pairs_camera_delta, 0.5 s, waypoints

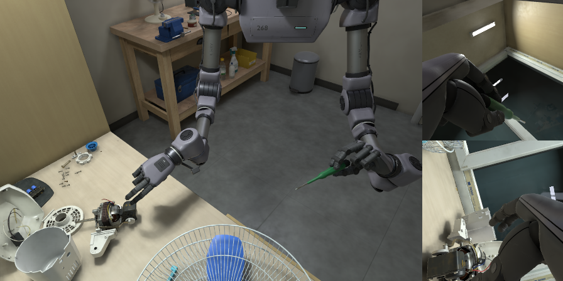R -221 160 854, -71 61 35, -25 24 -94, 80, tips 15 -1 124, 25 94 125, 5 94 125, -11 40 66, -27 38 59. L 317 69 700, -89 43 -16, 34 86 38, 9, tips 15 -33 124, 21 -57 125, 5 -56 125, -12 -43 56, -28 -40 50. Base. Camera 797, -4 -76 -65

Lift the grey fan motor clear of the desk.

R: position x=+7 y=+17 z=+22 rotation rx=+10.3 ry=-17.2 rz=+5.5 grip=-1 thumb thumb_x=+0 thumb_y=+0 thumb_z=+0 index index_x=+0 index_y=+0 index_z=+0 middle middle_x=+0 middle_y=+0 middle_z=+0 ring ring_x=+0 ring_y=+0 ring_z=+0 little little_x=+0 little_y=+0 little_z=+0 | L: position x=+22 y=-7 z=+3 rotation rx=+0.4 ry=-0.4 rz=+3.4 grip=-9 thumb thumb_x=+2 thumb_y=-20 thumb_z=-7 index index_x=-1 index_y=+11 index_z=-4 middle middle_x=+0 middle_y=+8 middle_z=-4 ring ring_x=+0 ring_y=+0 ring_z=+0 little little_x=+0 little_y=+1 little_z=+1 | base forward=+0 left=+0 turn_left=+0.0
